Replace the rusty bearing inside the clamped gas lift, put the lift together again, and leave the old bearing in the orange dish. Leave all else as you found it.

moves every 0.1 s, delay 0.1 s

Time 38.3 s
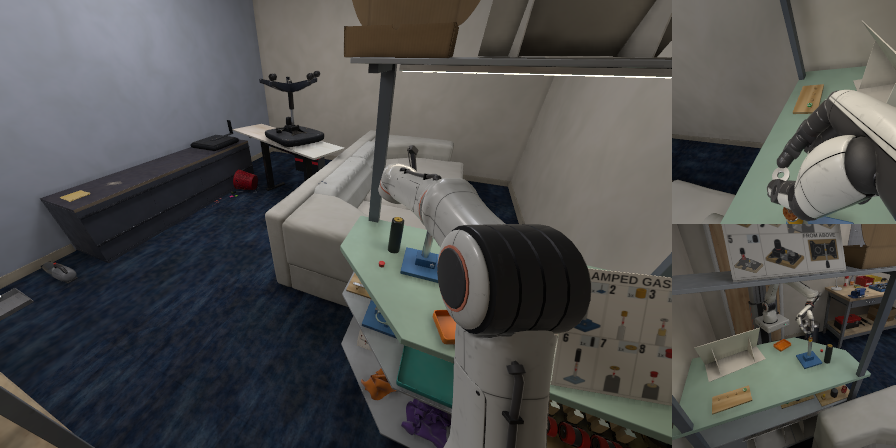C534 R588604433527565571593500464003t520554676i522593678m509563591r485560581l469559573e543546293

R538503496500517500500
R546511493501514499500
R549518490501511499500
R548521488500509499500
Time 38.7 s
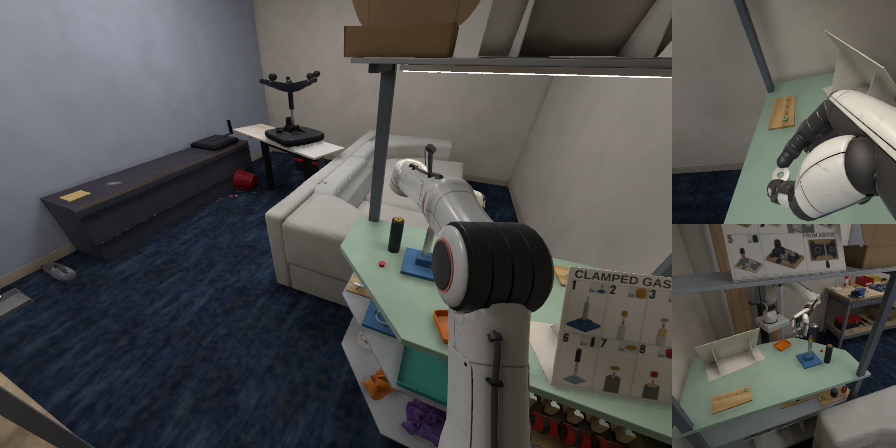C534 R606607431543564563583500444003t520554676i522593678m509563591r485560581l469559573e545552303

R547522487500507500500
R546524487500505500500
R546525485501505499500
R545526485500504499500
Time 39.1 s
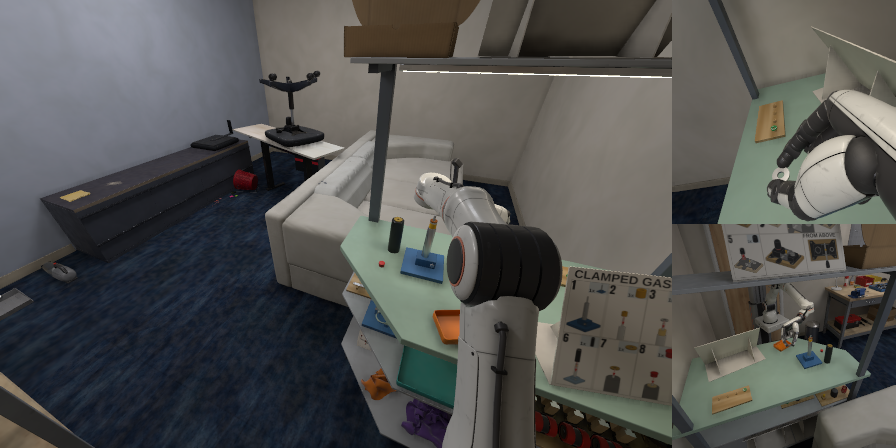C534 R627617426548565559577500436003t520554676i522593678m509563591r485560581l469559573e552555307

R545526485500504500500
R544525486500504500500
R544525486500504500500
R544524486500504500500
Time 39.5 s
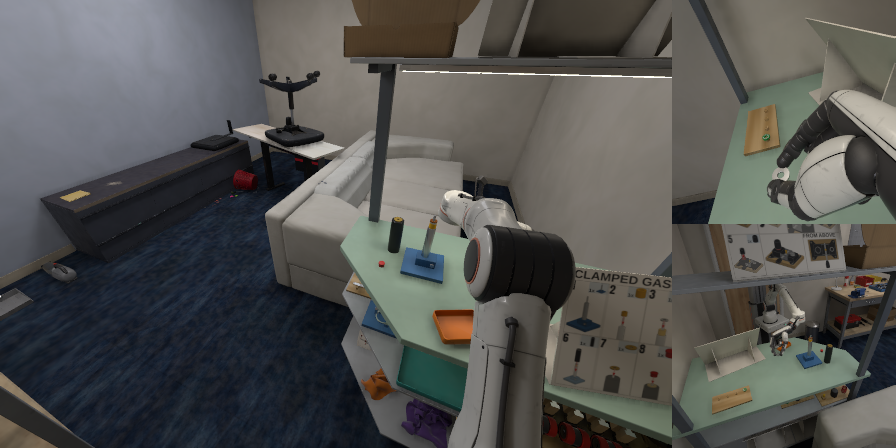C534 R647629420552565556573500432003t520554676i522593678m509563591r485560581l469559573e559558309

R545524486500504500500
R545524486500504499500
R545523486501505499500
R545522485501505500500
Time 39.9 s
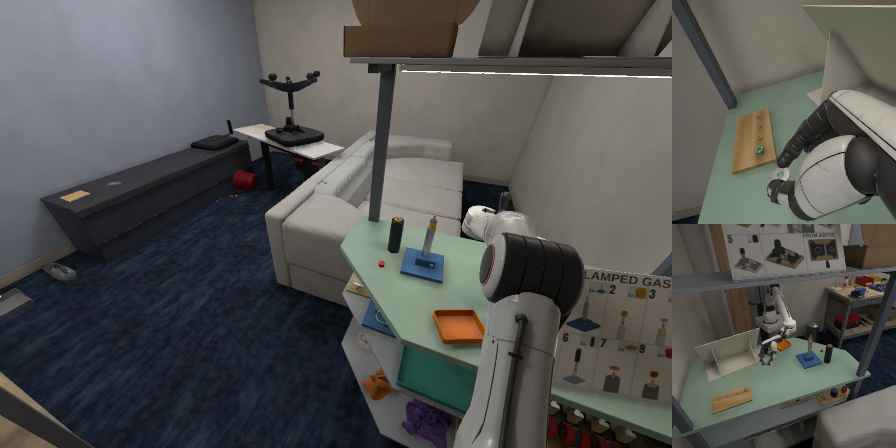C534 R670641414556564552568500427003t520554676i522593678m509563591r485560581l469559573e571566314

R545521485500505500500
R546520486500506499500
R541518489500506499500t501506498i500494498r500501499
R538517490500505499500
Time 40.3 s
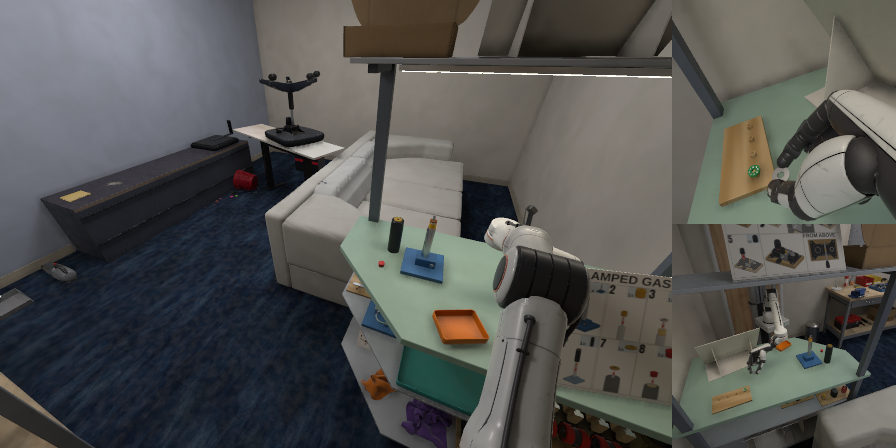C534 R690651409560565547562500421003t520554676i522593678m509563591r486560581l469559573e581577318

R527513497
R516509502501501500500
R507504503t501501500i500499500
R501500501500500499500t500495502i499505502m499499515r500497513l501497511
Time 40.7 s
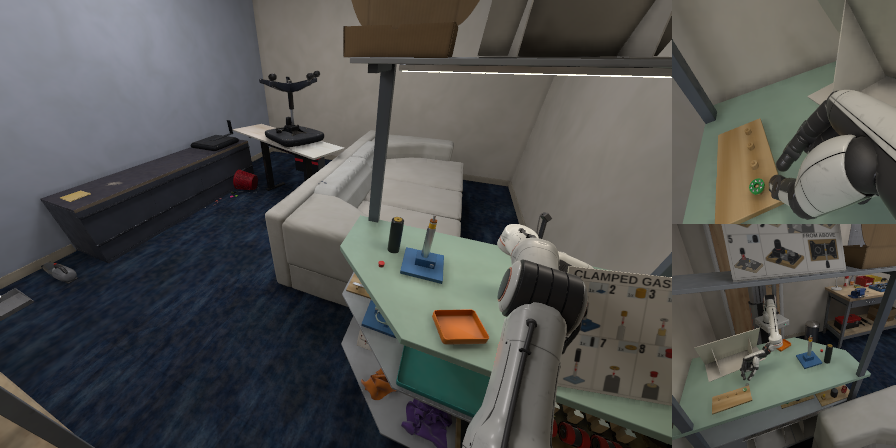C534 R698656408561565546560500420000t521559675i522588676m509563590r486560580l469559573e585584320

Rt500498502i500502502
Ri500499501
Rt500503500i500495500r500500503
Rt500503500i500495500m500500501
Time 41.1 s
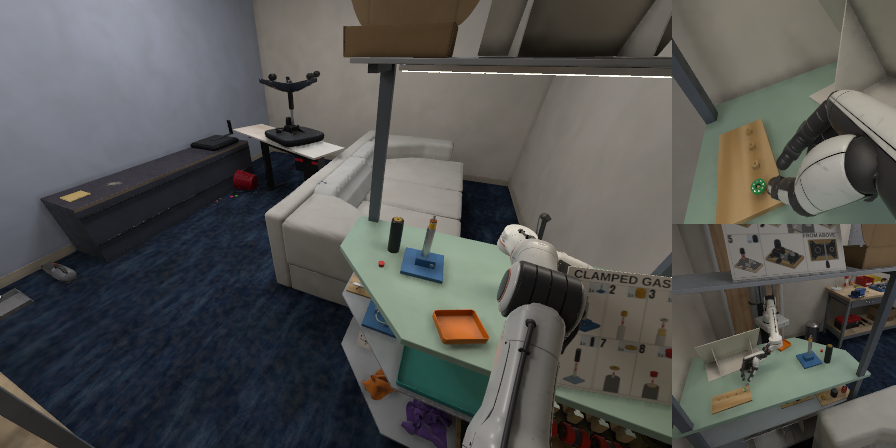C534 R698656409561564546560500420000t521557677i522589678m509562605r486557593l470555584e585585320

Rt500487500i500499500
Rt500480500i499507500
Rt500478500i499512500
hold
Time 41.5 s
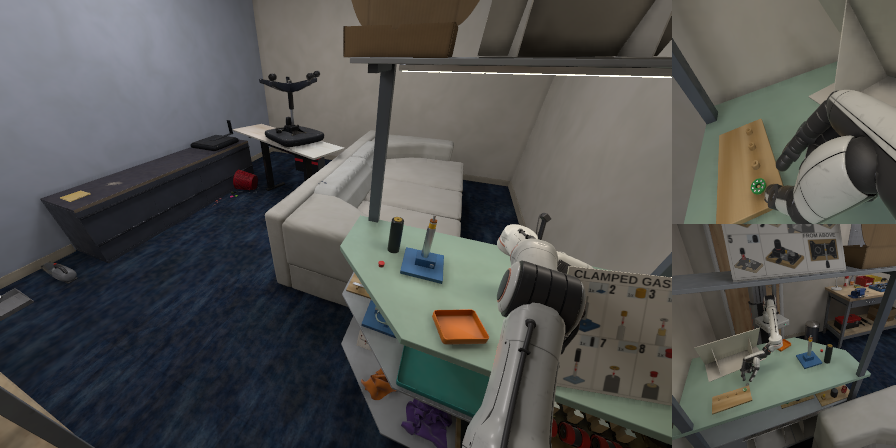C534 R698656409561564546560500420012t521543677i522591678m509562606r486557594l470556584e585585320

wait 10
R499498499
hold
hold
hold
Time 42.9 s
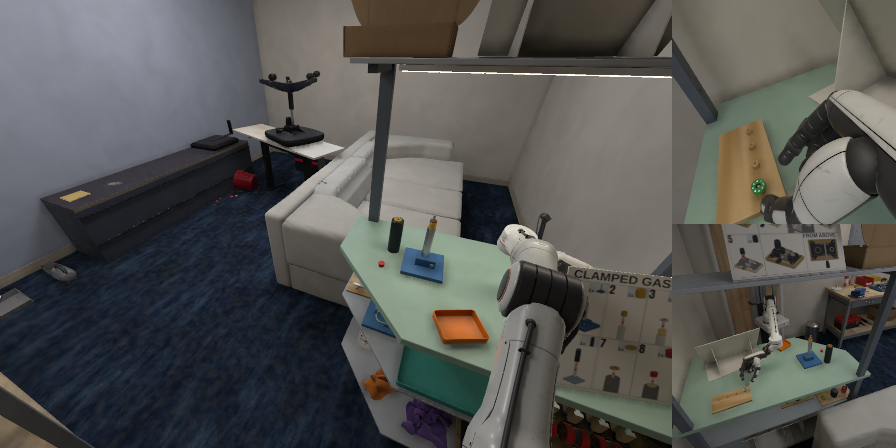C534 R698655409561564546560500420025t521534677i522599678m509562606r486557594l470556584e585585320

Rt500499500i500502500
Rt500490502i499513502
Rt500473503i499529502
Rt500460500i500540499
Rt501466497i501529497
Rt500478496i501518496
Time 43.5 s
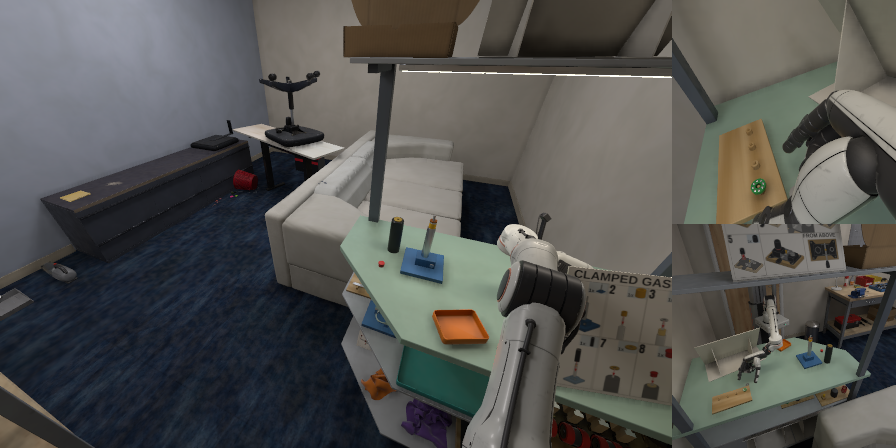C534 R698655409561564546560500420079t521499679i521638679m509562606r486557594l470556584e585585320

hold
hold
hold
hold
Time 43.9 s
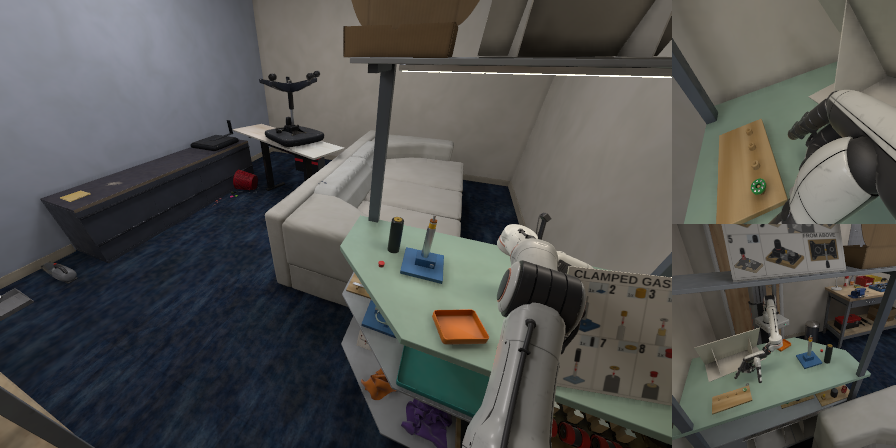C534 R698655409561564546560500420099t521485675i522647677m509562606r486557594l470556584e585585320

R499498499t500507501i500496501
Rt500513501i500491501
Rt500515501i500488501
Rt500512500i500490499
Rt500512500i500490499
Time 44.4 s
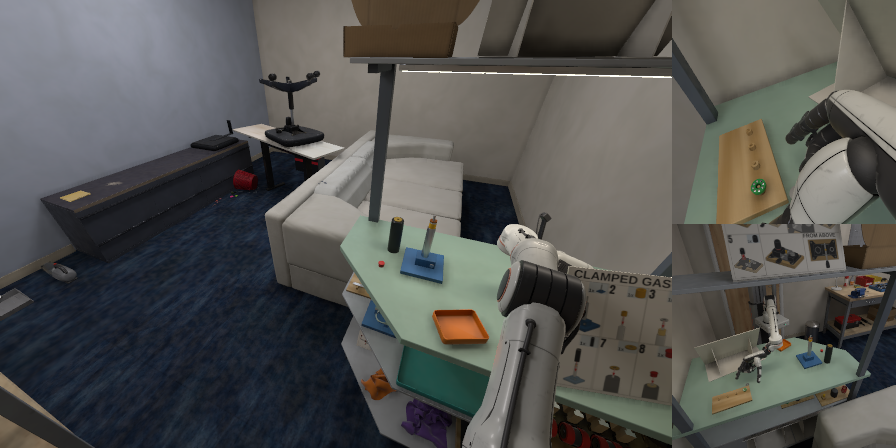C534 R698655409561564546560500420077t521500677i522634678m509562606r486557594l470556584e585585320

Rt500512500i500489500
Rt500512500i500487500
Rt500511500i500487499
R497498500t500509496i499488492 B500500499
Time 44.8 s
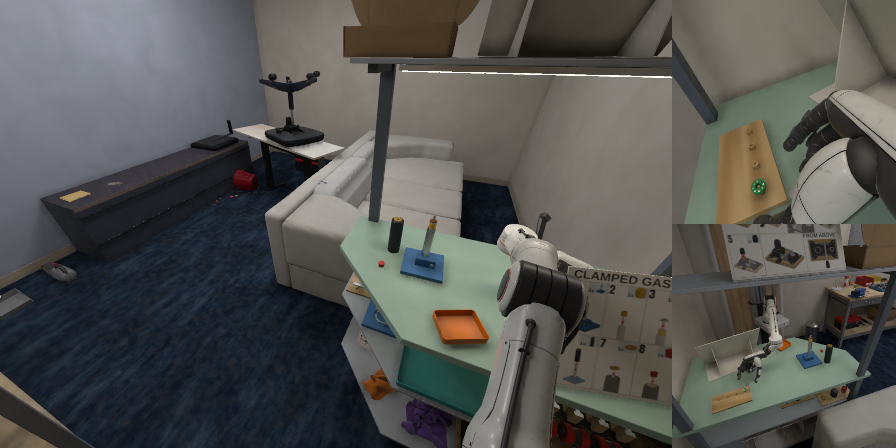C534 R698655409561564546560500420057t521513677i522621678m509562606r486557594l470556584e585585320

R494498502t500509491i500488484 B501499497
R490498503500499500500t501510483i502488481 B502498495
R487499505500498500500t501506487i503490488 B503497493
R484499506500498500500t501503491i501496495 B504497490
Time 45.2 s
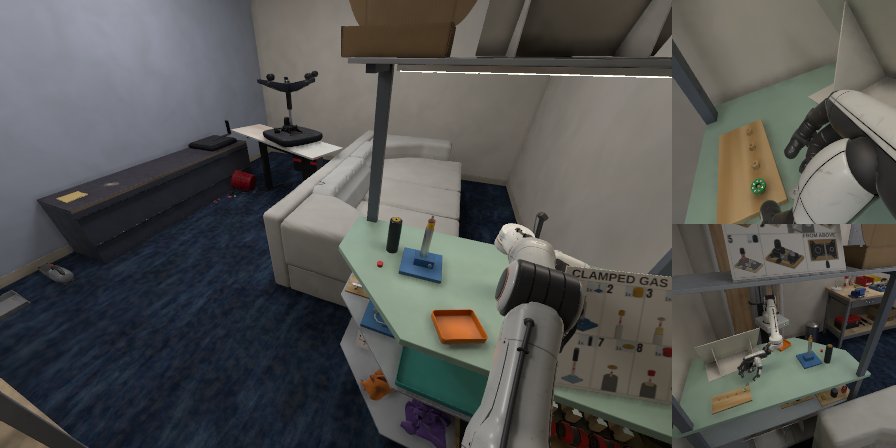C534 R696655410561564546560500420033t522527666i522602661m509562606r486557594l470556584e584584320

R480499508500497500500t501507494i500497499 B506496487
R476499509500497500500t501505496i500497500 B506495485
R473499510500497500500 B507494484
R471498510500496500500t500501499i500498500 B507494483
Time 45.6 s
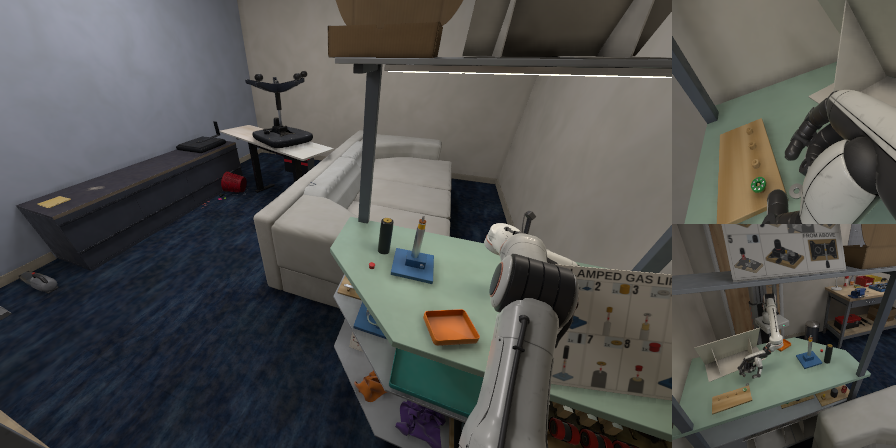C534 R686655414559564549564499423023t523535655i524596657m509562606r486557594l470556584e580580321

R469498511500495501500 B508494481
R466499511500495501500t500501500 B509493479
R464499511500496500500t501503499i501497499m500500499r500500499l500500499 B509492478
R463499511500496500500t501503500i500499500m500501500r500499500l500500501 B509492477
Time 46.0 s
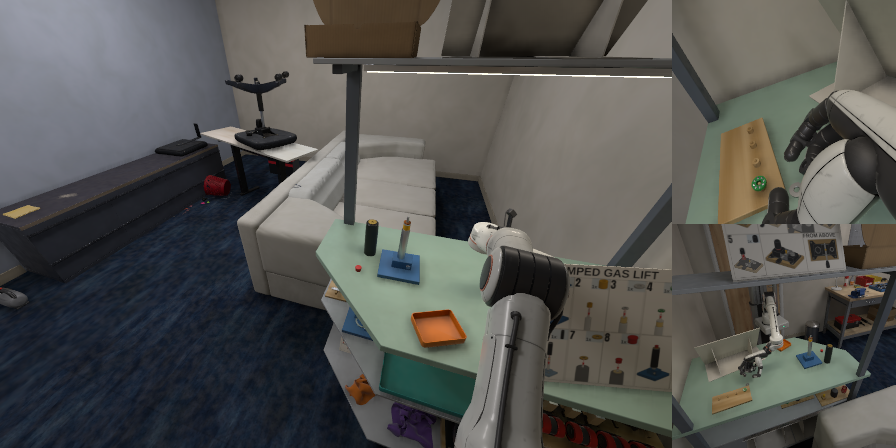C534 R672655419556564553569500428021t523536655i524595657m509562605r486557594l470556584e574575321

R463499510500495500500t500502499i500498499m500500499r500500499l500500499 B509492477
R461499510500495501500t500501500i500501500m500500501r500501500l501500500 B509492476
R462500509500495501500r500501500 B509492477
R462498508500495500500r500500501l500500501 B509492477
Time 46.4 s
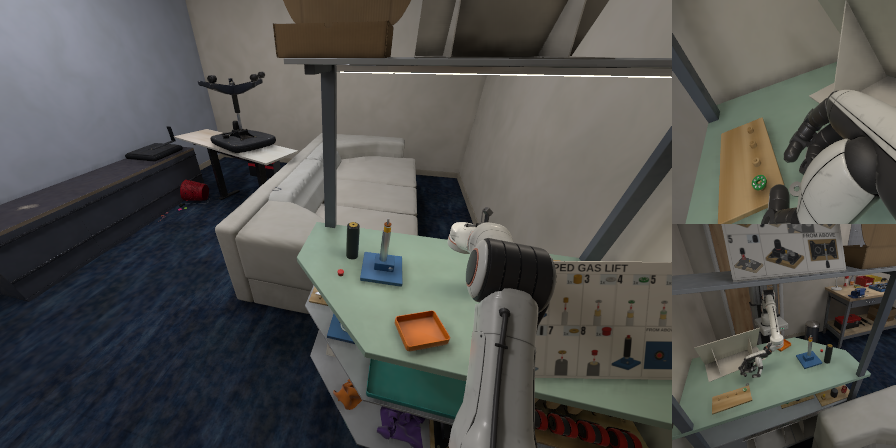C534 R655655424552564556574500432018t524539654i524594656m509562605r486557593l470556584e566570320

R463499507500495500500 B509493478
R464499507500496500500 B509493479
R466499506500496501500 B509493480
R469499505500496501500 B508493481
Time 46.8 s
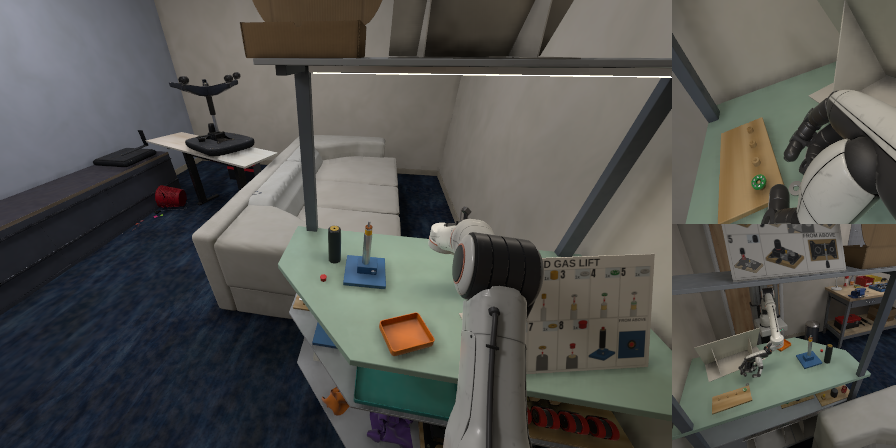C534 R641655427549564560578500437018t524539654i525595656m509562606r486557594l470556585e560568319

R473499503500496500500 B507494483
R474500502500497500500 B506495485
R478499502500497500500 B505496487
R481499502 B504496488
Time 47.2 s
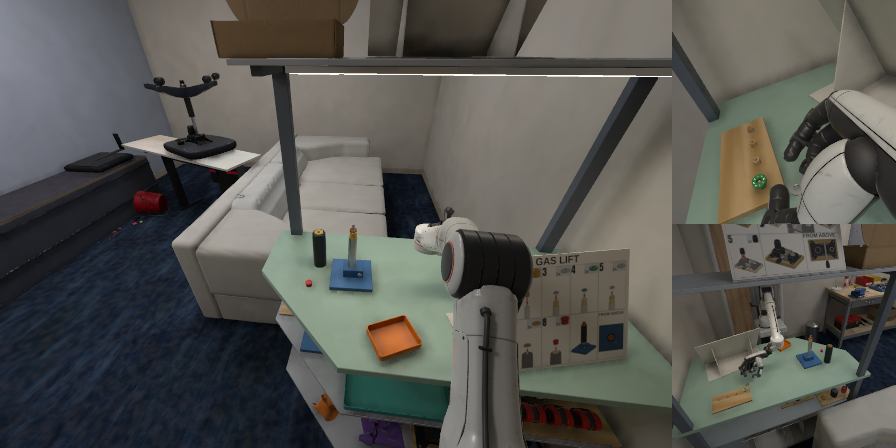C534 R628655429545564562581500441018t524539654i525595656m509562606r486557594l469556585e555565318

R486499501500498501500 B504497491
R490499500 B503498494
R494499500 B502499496
R497499499
